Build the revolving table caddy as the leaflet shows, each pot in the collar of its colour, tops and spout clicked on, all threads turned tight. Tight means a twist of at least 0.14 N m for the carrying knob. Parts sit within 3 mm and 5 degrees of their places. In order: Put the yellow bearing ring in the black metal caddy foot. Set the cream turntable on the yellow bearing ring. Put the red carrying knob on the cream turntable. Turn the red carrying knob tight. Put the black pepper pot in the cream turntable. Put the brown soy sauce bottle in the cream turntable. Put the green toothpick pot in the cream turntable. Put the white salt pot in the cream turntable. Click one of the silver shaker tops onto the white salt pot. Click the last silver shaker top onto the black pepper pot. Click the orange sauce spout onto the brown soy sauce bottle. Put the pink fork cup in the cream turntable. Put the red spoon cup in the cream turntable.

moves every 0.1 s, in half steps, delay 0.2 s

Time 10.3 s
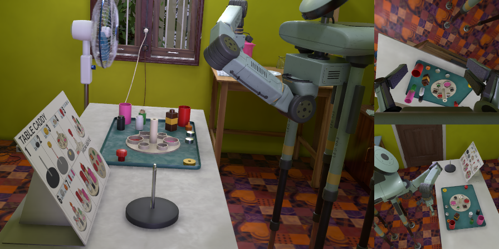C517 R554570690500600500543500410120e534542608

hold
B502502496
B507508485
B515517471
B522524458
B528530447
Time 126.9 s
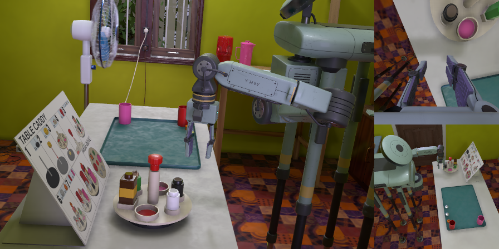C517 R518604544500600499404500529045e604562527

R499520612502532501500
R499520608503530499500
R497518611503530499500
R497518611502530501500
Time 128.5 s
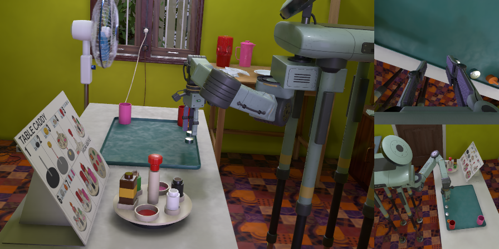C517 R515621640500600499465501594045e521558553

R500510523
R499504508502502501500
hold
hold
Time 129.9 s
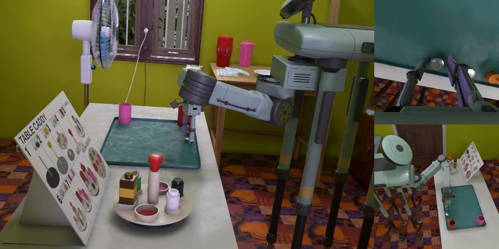C517 R514634649500600500473500596051e514563560

hold
hold
R500500500500500500460
R500500500500500500460
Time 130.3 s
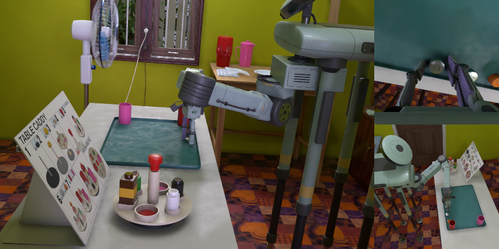C517 R514635649500600500473500596051e514563560

R500500500500500500460
R500500500500500500460
R500500500500500500463
hold
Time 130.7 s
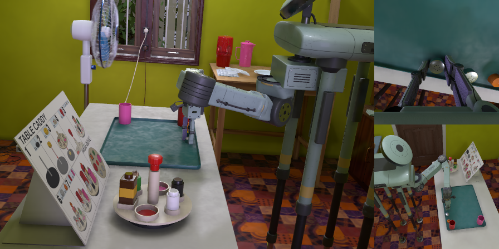C517 R514635649500600500473500596034e514563560

hold
hold
hold
hold
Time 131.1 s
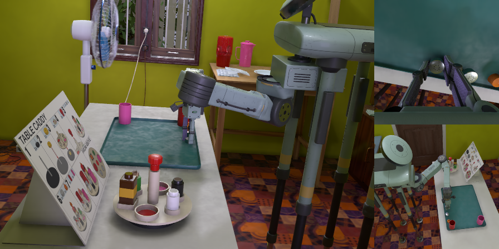C517 R514635649500600500473500596033e514563560

R500476500
R500450494500498500500
R499440466500490500500
R497440435500482500500
R495450410500474500500e580500416
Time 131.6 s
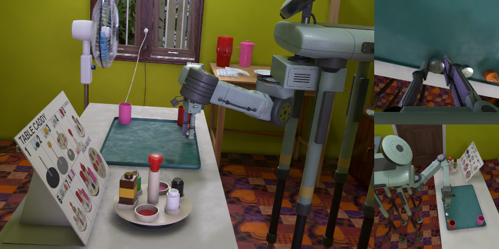C517 R514624645499600500468500595033e518559556

R495466397499470497500
R496476391499468497500
R496478389498468499500
R496480391498470499500
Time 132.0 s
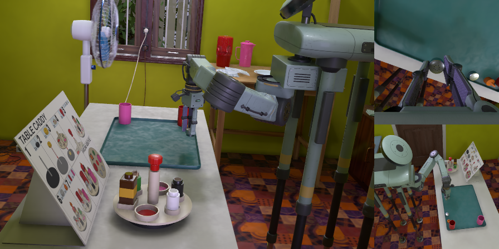C517 R514617625500600501451499587033e538560538

R495482392498470499500e605522447
R494480390498468499500e604522458
R496480391498468499500e600516469
R496480391498468499500e594508480
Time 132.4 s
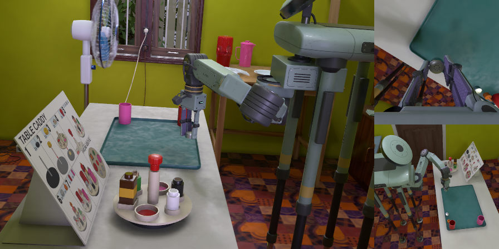C517 R513613601500600501432499573033e563565526

R496480391498468499500e600480492
R495480392498470499500e590472502
R495478392498470499500e573488502
R495480392498468499500e557502501
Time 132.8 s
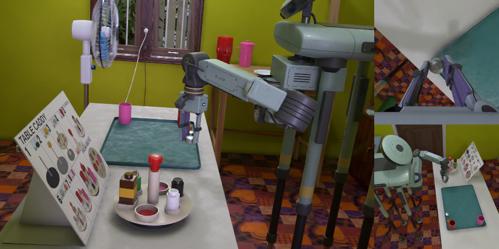C517 R513608577500600501416500555033e584563524

R496480391498468499500e547498504
R496480391497468501500e552470514
R494480394497470501500e541464516
R494478394498470499500
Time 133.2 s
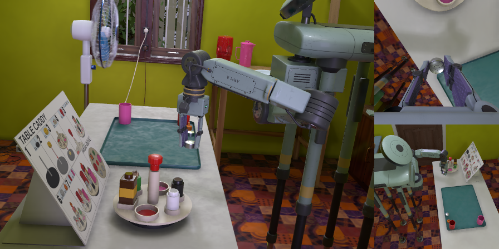C517 R512603551500600500405500530033e596561526

R493480392498468499500
R494480390497468501500
R494480390497468501500
R488480394498470499500
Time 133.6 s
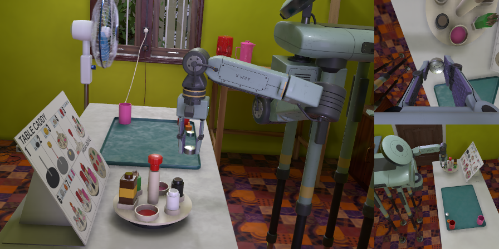C517 R511599530500600501401500510033e599558527

R482480394498468499500
R472480397497468501500
R463486405497468501500
R462528432498476499500
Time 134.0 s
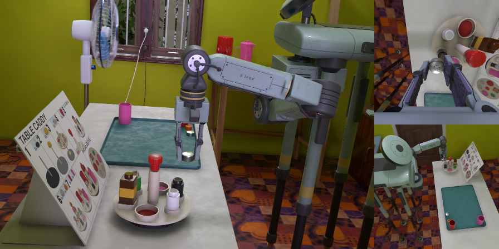C517 R508594507500600501401500486033e593556527

R469568462497486501500
R480574485497492501500
R491554497
R497530501
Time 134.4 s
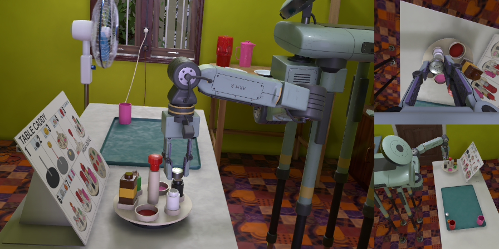C517 R502604496500600500404500473033e586560525

hold
hold
hold
hold
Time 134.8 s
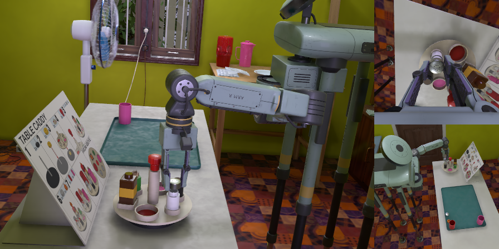C517 R502608496500600500404500473033e586562525

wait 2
R498510499
R498520499
R498524499
R500520500
R500520500
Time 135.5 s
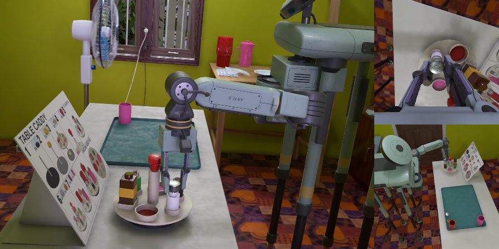C517 R501611496500600500404500473033e586563524

R500520500
R500522500
R500528500
R500528500
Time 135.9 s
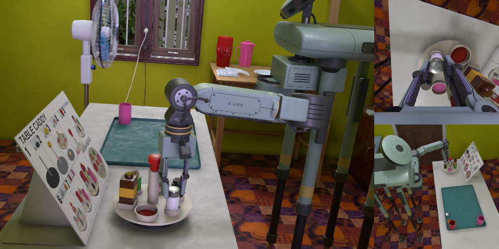C517 R502614496500600500404499473033e587565524

hold
hold
R498510499
R498500499
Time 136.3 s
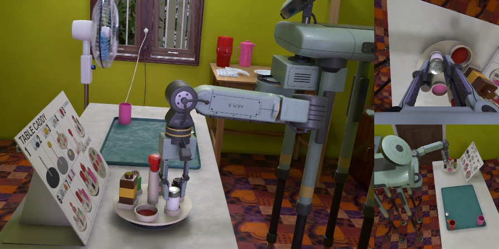C517 R502615496500600500404499473033e587565524

R500492500
R500486500
R500488500
hold
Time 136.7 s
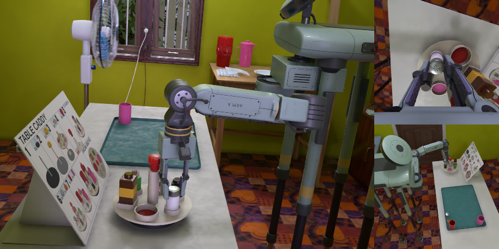C517 R502613496500600500404500473033e587564524

hold
R500508500
R500514500
R500512500
R500504500500500500511
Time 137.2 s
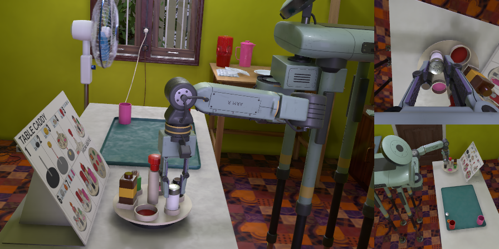C517 R501614496500600500404500473033e587565524

hold
hold
hold
hold
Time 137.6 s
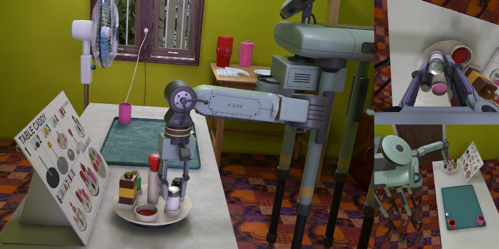C517 R501615496500600500404500473042e587565524

hold
R500476500
R502450501e496484505
R511430504500504500500
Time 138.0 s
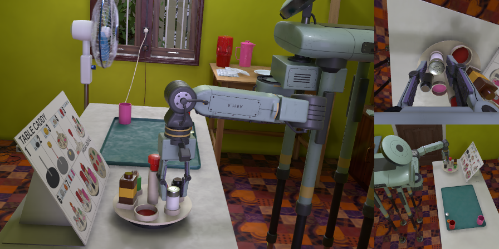C517 R501611496500600500404500473044e587564524

R525422513500510500506
R550454534500520500500
R566496559500530500500
R560514578500534500500
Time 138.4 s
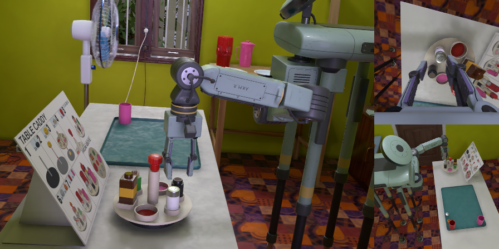C517 R507599500500600500402500481047e592558526

R545516590503534499500
R531518600503534499500
R519518604503534499500
R509516609503534499500
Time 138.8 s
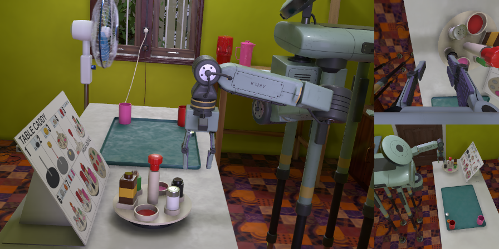C517 R518602519499600499400499507050e606560528

R503516607503532499500e496512494
R503516609503532499500
R501516608503532499500
R499514606503532499500
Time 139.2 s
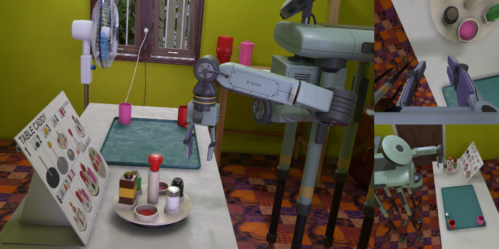C517 R519606545500600499406500534050e606561528

R499516608503530499500
R499516608502530501500
R499514606502532501500
R499514608502532501500
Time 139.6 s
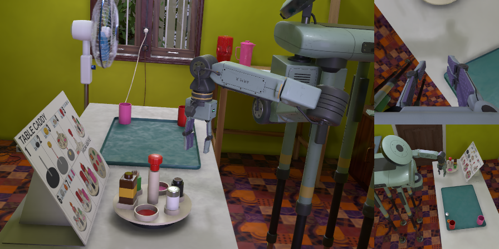C517 R518609566500600499415500552050e598560526

R499514608503530499500
R499514606503530499500e416488505
R501514608502532501500e408488510
R501514608502532501500e397488517
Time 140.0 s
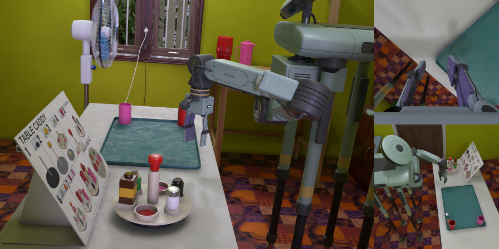C517 R517612592500600499432501573050e582556527

R499514606502530501500e379510520
R499516606503530499500e373512530
R499516608503532499500e374502545
R499514608502532501500e370514557
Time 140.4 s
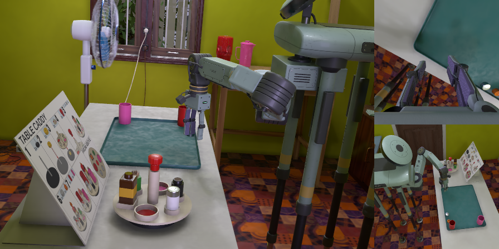C517 R517615612500600499448501585050e557556531

R499512608502530501500e375516569
R499514608502530501500e389500582
R501514608502532501500e398496592
R499512606502532501500e399522596
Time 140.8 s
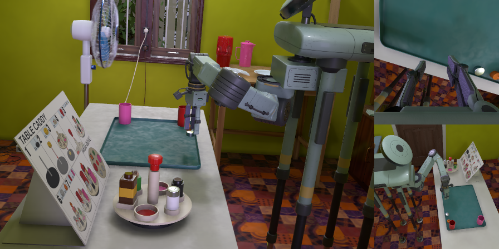C517 R516618638500600499472501596050e529556546

R499514606502530501500e408530601
R499516606502530501500e425516605
R500514599502528501500e445504599
R500516574502522501500
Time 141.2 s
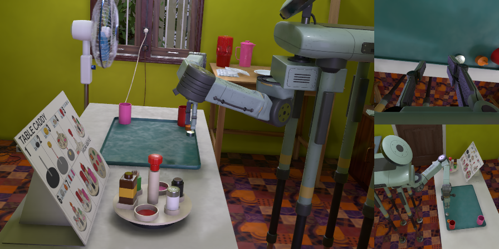C517 R516621661500600499495501600050e509560569

R499518546502514501500
R499512521502506501500
R500504506502502501500
hold
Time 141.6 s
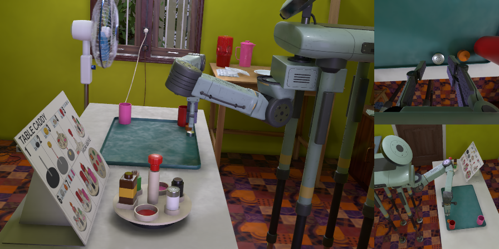C517 R516624670500600499504501600050e503561581

hold
hold
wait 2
R500504500500494500494
R500508500500486500500
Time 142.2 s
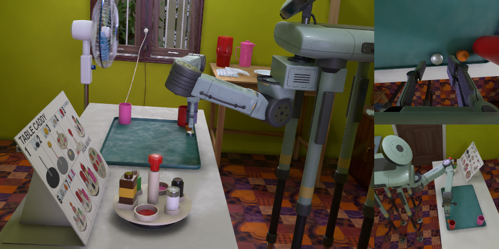C517 R516624670500600500504500600050e503561580

R498512499500478500500
R498516499500472500500
R499518502500470500500
R501522503500472500500
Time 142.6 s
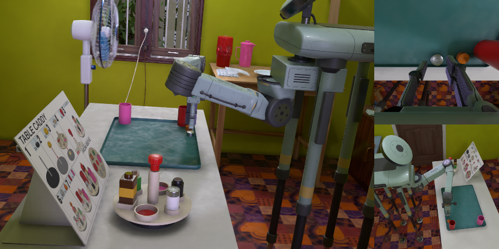C517 R516626670500600500492500600044e504560580

R500528500500480500500
R500534500500490500500
R500526500
R500514500
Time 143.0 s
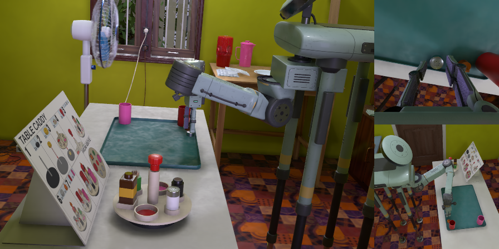C517 R516633670500600500473500596044e503561581

hold
hold
R500500500500500500460
R500500500500500500460
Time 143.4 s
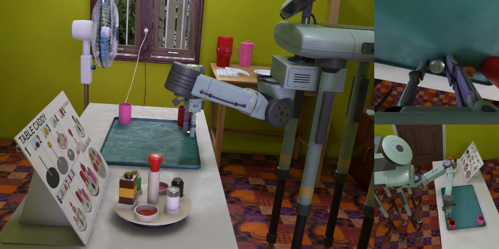C517 R516635670500600500473500596044e503561582

R500500500500500500460
R500500500500500500460
hold
hold
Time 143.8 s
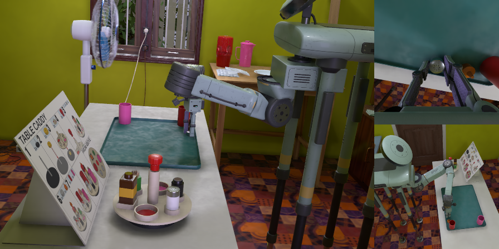C517 R516635670500600500473500596033e503561582

hold
hold
R500476500
R500452494500502500500e508486488
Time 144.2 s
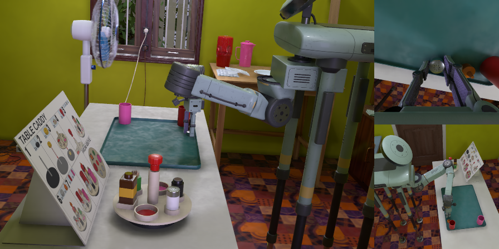C517 R516635670500600500473500596033e503561582

R497442465500510500500e521486458
R494444432500518500500e534496425
R492458408500526500500
R489476397498530499500
